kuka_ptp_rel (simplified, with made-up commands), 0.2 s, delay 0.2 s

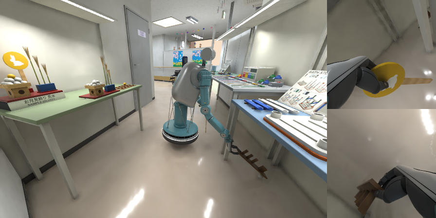R joints 27 8 21 47 -153 19 -30, 515 -446 248, 91 -23 -35, -35 3 -93, 7, tips 16 37 124, 21 59 125, 4 60 125. L joints 30 50 -76 108 -31 -50 92, 383 191 346, 4 -4 -100, -98 18 -5, 3, tips 15 -37 124, 21 -55 125, 4 -55 125. Torso joints 18. Base. Camera -131 -1367 1036, -6 93 -37, 100 6 -1

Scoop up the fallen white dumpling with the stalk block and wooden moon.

R: PTP_REL {A1 -2.92, A2 -1.64, A3 0.96, A4 3.90, A5 -1.59, A6 0.54, A7 0.90}
R: GRIP(0.0)
L: GRIP(0.0)
